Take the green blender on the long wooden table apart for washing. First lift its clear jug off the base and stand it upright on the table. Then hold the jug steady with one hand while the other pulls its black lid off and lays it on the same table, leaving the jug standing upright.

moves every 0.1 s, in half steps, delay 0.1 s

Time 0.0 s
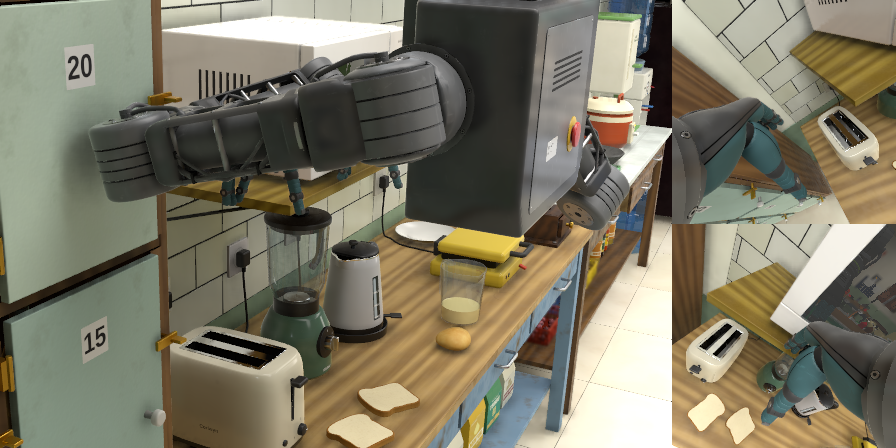C518 R520611669500600501411499546096t515488623i521606624m504606625r487607622e616606632 L475604598500600500589500455096t515512623i521394624m504394625r487393622e442566516

hold
R504502499500502498500 L500502498
R510506500499502496500 L499504496500502498500e495488495
R522512500496506491500 L496508493499504496500e491482487
R535518501493510485500 L494510489499504494500e487482478
R547528501492516479500 L494516481498506492500e488490468
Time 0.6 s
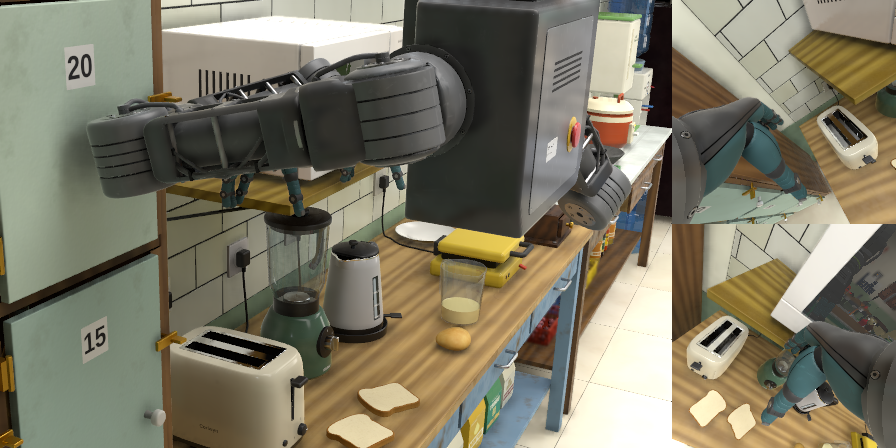C518 R522612669503600500412502547096t515488623i521606624m504606625r487607622e617606631 L475605598501600499589499454096t515512623i521394624m504394625r487393622e441564514

R557538501491522475500 L493520475498508490500e488502458
R555552499489528478500 L491526465497512486500
R547564501490534482500 L492532459499514484500
R524578495493534495500 L495536452499516484500
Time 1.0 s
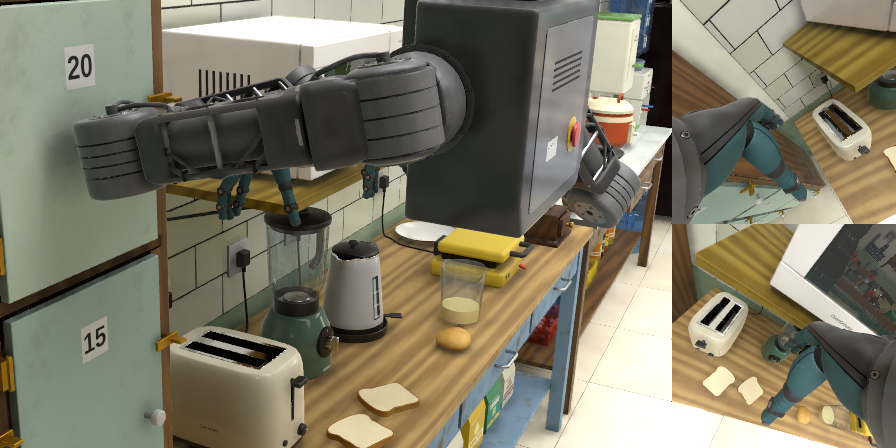C518 R533619669517598492421518559096t515488623i521606624m504606625r487607622e621605628 L473609593508600498586492449096t515512623i521394624m504394625r487393622e438564506

R498588492496532511500 L496538450501516484500
R476590482497526527500 L499538445500518482500e503526410
R460580475499518535500 L501536443503518483500e508526407
R455566466498512539500 L507536442505518485500e512518406
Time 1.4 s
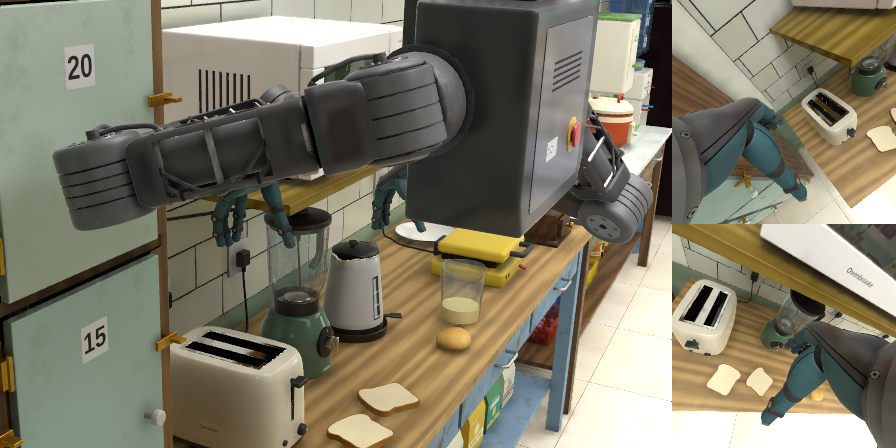C518 R534636667509598484435518573096t515488623i521606624m504606625r487607622e622608615 L473616583519598497578483440096t515512623i521394624m504394625r487393622e438569490

R451554461496506540500 L509536443507518484500
R454544452496504542500e511492431 L513536444507518486500
R457534445496500542500e525478452 L516538446510520488500
R462524440494498540500e535468471 L521538453510520490500
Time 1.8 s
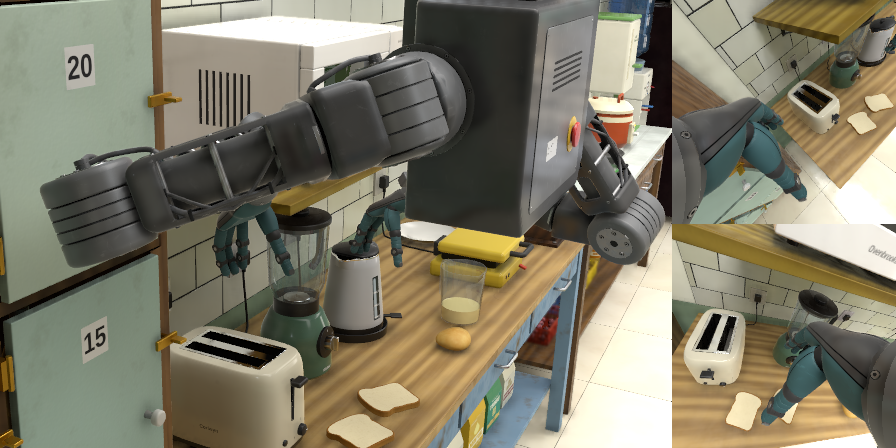C518 R523648659482597482436502577096t515488623i521606624m504606625r487607622e622610598 L475623571529596498568478430096t515512623i521394624m504394625r487393622e441571471

R461516434490496541500e530470478 L522538459513518491500
R464510432490494541500 L523538473513516493500
R470504429489494539500 L521540484511514496500
R475498434491494534500 L517536495508512500500
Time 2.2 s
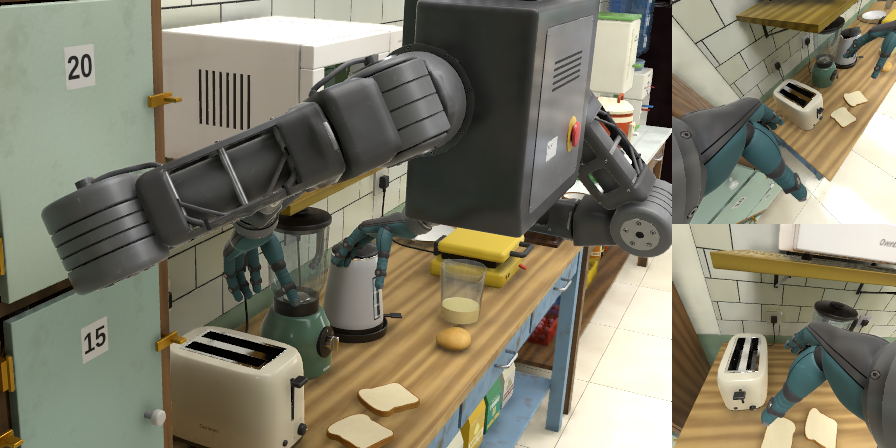C518 R515651646457587476435489575096t515488623i521606624m504606625r487607622e629604593 L480631563534594501557480420096t515512623i521394624m504394625r487393622e446572457

R479496443490494531500 L513530502506508501500
R485498456492496522500 L509522504504506501500
R491498473495498515500 L505516505
R493500485 L502508502502502502500
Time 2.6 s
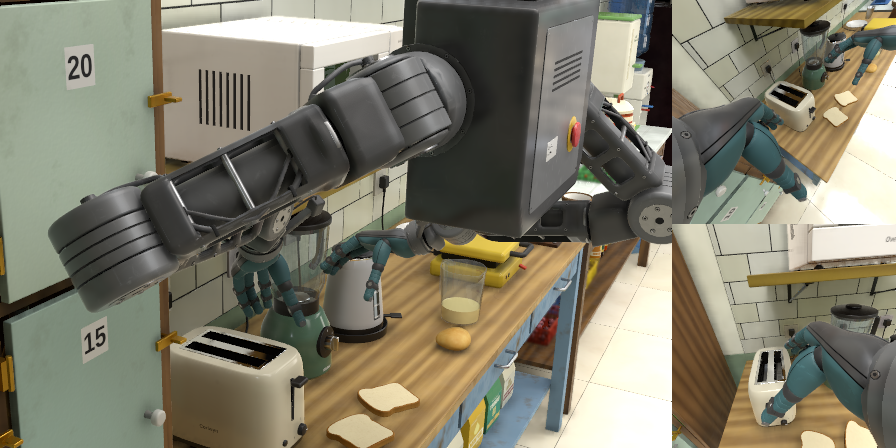C518 R510650634441575469435480574096t515488623i521606624m504606625r487607622e634599595 L483637563535594503551484415096t515512623i521394624m504394625r487393622e448575455

R497500495
hold
hold
hold
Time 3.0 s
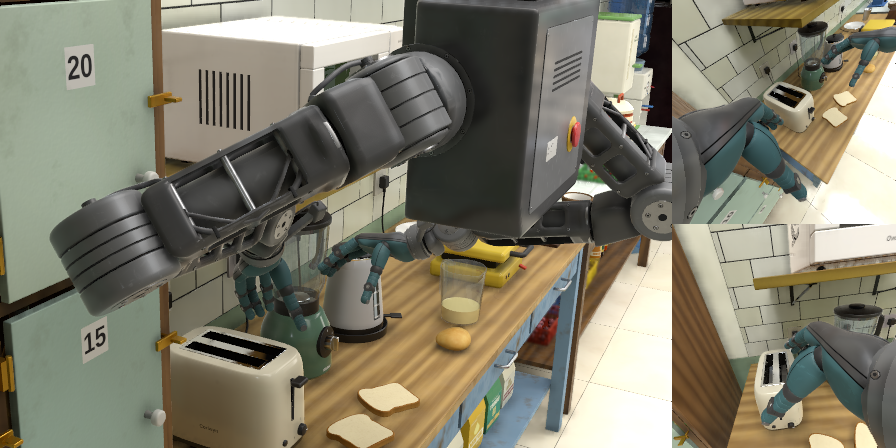C518 R509650632439572468436479574096t515488623i521606624m504606625r487607622e634598595 L483638563534594504550485415096t515512623i521394624m504394625r487393622e448576455

hold
R500508502e502506508 L500508500e498506500
R500522502e502520508 L500522500e498520500
R500540500e501536504 L500540500e500536500
R500552498e499544504 L500552500e502546500
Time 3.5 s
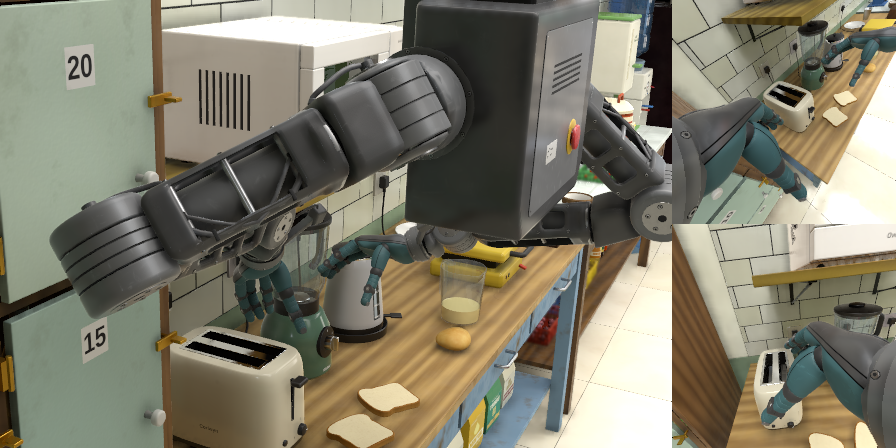C518 R509652632439572468436479574096t515488623i521606624m504606625r487607622e634600597 L483640563534594504550486415096t515512623i521394624m504394625r487393622e448577455

R500552500e499546504 L500552500e502548500
R500548500e501546504 L500550500e500548500
R500548500e500548500 L500548500e500548500
R500546500e500548500 L500546500e500546500
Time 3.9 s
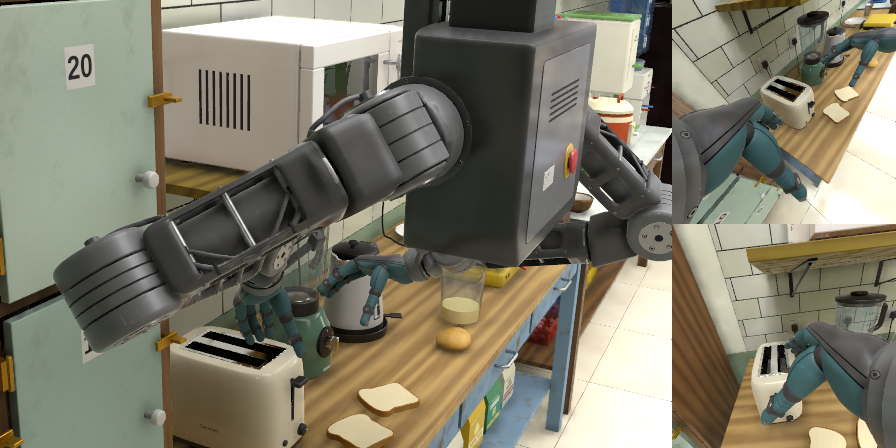C518 R509662632439572468436479574096t515488623i521606624m504606625r487607622e634609597 L483650563534594504550486415096t515512623i521394624m504394625r487393622e448587455

R500546502e500546498 L500546500e500546500
R500544500e500544500 L500546500e500544500
R500544500e500544500 L500544500e500544500
R500544500e500544500 L500542500e500544500
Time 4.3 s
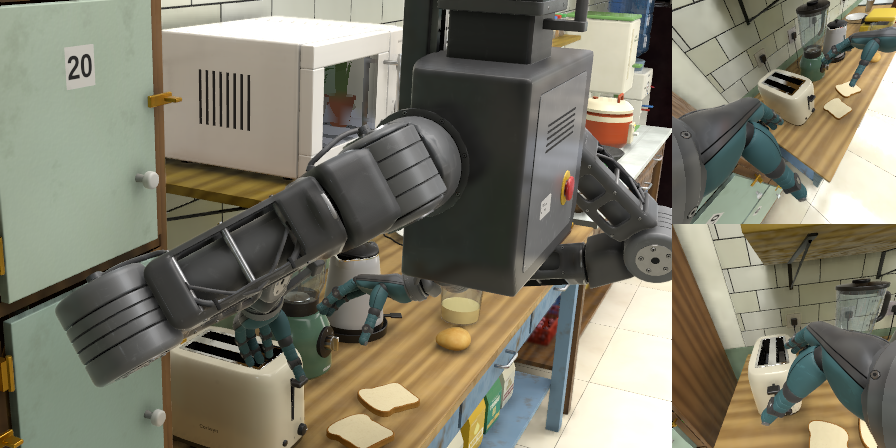C518 R509672632439572468436479574096t515488623i521606624m504606625r487607622e634618597 L483660563534594504550486415096t515512623i521394624m504394625r487393622e448596455

R500540500e500544498 L500540500e500544500
R500532500e501544494 L500532500e498538498
Re501528494 L500516500e498524498
R500504500
